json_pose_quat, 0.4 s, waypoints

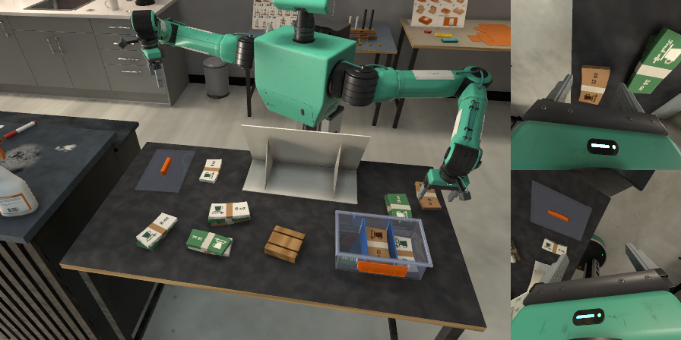R 423 -416 324, 0 -1 -100, -39 -92 1, 110. L 102 597 60, -19 -13 -97, 53 -85 1, 86. Base. Camera 1127 690 893, -58 -51 -64, -64 77 -2
{"right": {"position": [0.423, -0.416, 0.324], "rotation": [0.006, 0.980, -0.200, 0.001], "gripper": 0.110}, "left": {"position": [0.102, 0.597, 0.060], "rotation": [0.037, 0.955, 0.273, -0.109], "gripper": 0.086}, "base": [0.000, 0.000, 0.000]}

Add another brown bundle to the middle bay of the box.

{"left": {"position": [0.100, 0.597, 0.016], "rotation": [0.037, 0.957, 0.267, -0.111]}}
